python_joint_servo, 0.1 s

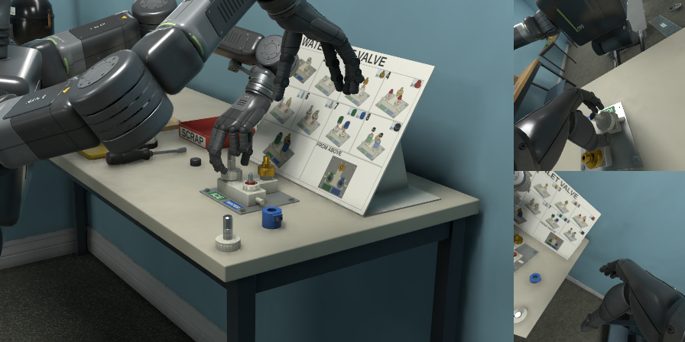R joints 125 48 -81 90 -85 84 -158, 541 -220 282, 0 0 -100, 92 38 0, 96, tips 15 -12 123, 21 106 124, 4 106 125, -13 107 122, -28 104 102. L joints 115 29 -111 79 144 -88 -102, 467 117 62, 0 1 -100, 81 59 0, 48, tips 16 -15 124, 24 -78 125, 6 -78 126, -10 -40 62, -22 -39 56. Torso joints 197. Camera 261 -1452 564, 15 94 -31, 99 -16 1
right.servo_j([2.180, 0.846, -1.408, 1.564, -1.489, 1.471, -2.756])
right.gripper.move(0.096)
right.move_thumb(0.015, -0.012, 0.123)
right.move_index(0.021, 0.106, 0.124)
right.move_middle(0.004, 0.106, 0.125)
right.move_ring(-0.013, 0.107, 0.122)
right.move_little(-0.028, 0.104, 0.102)
left.servo_j([2.014, 0.508, -1.941, 1.377, 2.506, -1.538, -1.778])
left.gripper.move(0.048)
left.move_thumb(0.016, -0.015, 0.124)
left.move_index(0.024, -0.078, 0.125)
left.move_middle(0.006, -0.078, 0.126)
left.move_ring(-0.010, -0.040, 0.062)
left.move_little(-0.022, -0.039, 0.056)
torso.move(0.197)

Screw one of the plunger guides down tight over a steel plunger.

left.servo_j([2.042, 0.675, -1.936, 1.574, 2.462, -1.227, -1.363])
left.move_ring(-0.010, -0.040, 0.064)
left.move_little(-0.021, -0.039, 0.059)
